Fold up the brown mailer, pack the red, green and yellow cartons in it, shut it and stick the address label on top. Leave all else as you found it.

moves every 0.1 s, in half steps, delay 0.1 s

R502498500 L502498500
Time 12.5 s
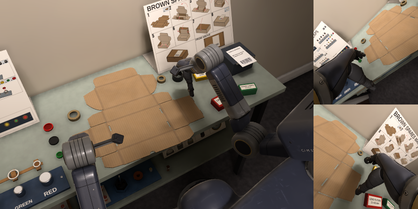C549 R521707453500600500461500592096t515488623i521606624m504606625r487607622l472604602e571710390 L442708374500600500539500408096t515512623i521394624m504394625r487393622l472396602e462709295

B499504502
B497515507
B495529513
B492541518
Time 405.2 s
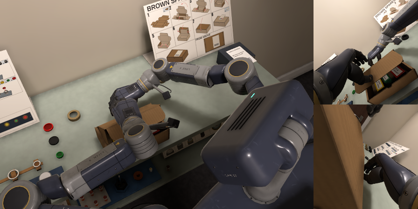C549 R460726430459588477423453457004t515537624i521557626m504557625r487557622l473559609e562669421 L475694401485590542529545415048t515484624i521422626m504421626r487421622l472419609e421670320

L502518498508500503500t499501500e499514494
L500516500504500501500
L500510500
hold
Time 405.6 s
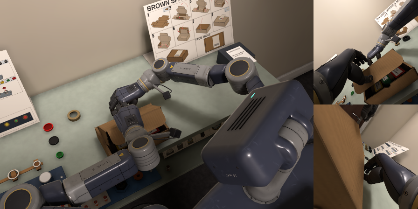C549 R460726430459588477423453457004t515537624i521557626m504557625r487557622l473559609e562668421 L475697401484587547529550418049t515486624i521422626m504421626r487421622l472419609e421672319

hold
L497510504t499499500
Ri500499499 L495522507502498502500
L493522509
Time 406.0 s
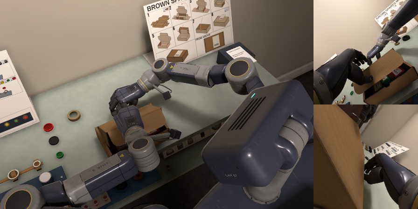C549 R460726430459588477423453457004t515537624i521557626m504557625r487557622l473559609e562669421 L474699401484587547529550418050t515486624i521422626m504421626r487421622l472419609e421675319

L491518511
L492518513500500500500t500497500
L492518513
L493516511t499496500
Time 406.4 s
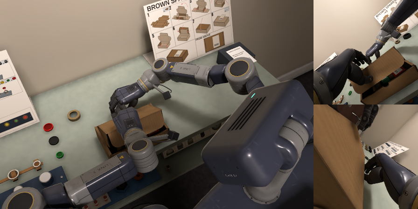C549 R460726430459588477423453457004t515537624i521556625m504557625r487557622l473559609e562669421 L473704403483587547529550418050t515487624i521422626m504421626r487421622l472419609e421677318

Ri500501501 L495514509t499495500e500504498
hold
L497504504
Lt500496500
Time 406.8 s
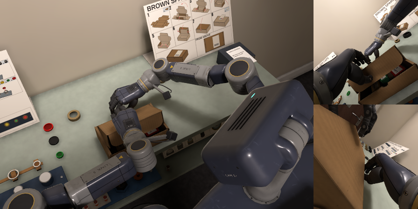C549 R460726430459588477423453457004t515537624i521556625m504557625r487557622l473559609e562669421 L472706404484587547529550418049t515486624i521422626m504421626r487421622l472419609e421677318

Ri501500500
Lt500496500
L498504500
L498512500
